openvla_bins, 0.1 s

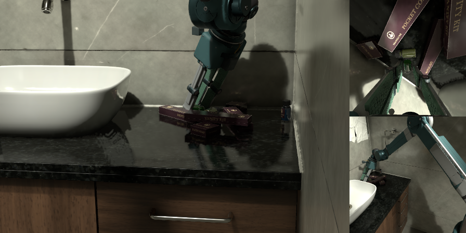R 57 -41 1555, -32 75 58, -72 21 -67, 37. Camera 400, -2 -97 -26

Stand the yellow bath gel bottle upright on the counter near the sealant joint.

128 124 127 128 128 128 57
